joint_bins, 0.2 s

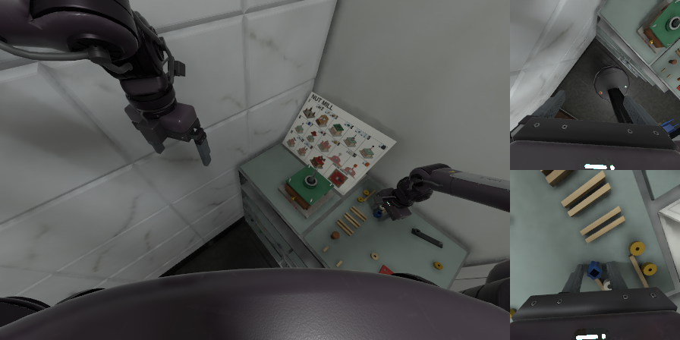R joints 80 72 -126 76 -44 7 -1, 384 -535 30, 0 0 -100, 99 15 0, 44. L joints 150 35 -124 120 -71 43 148, 393 148 441, 0 0 -100, -34 -94 0, 110. Torso joints 883. Base. Camera 127 -5 744, 58 -2 -82, -4 -100 0

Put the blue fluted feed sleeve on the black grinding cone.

128 128 128 128 128 128 128 8 128 128 128 128 128 128 128 255 128 128 128 128
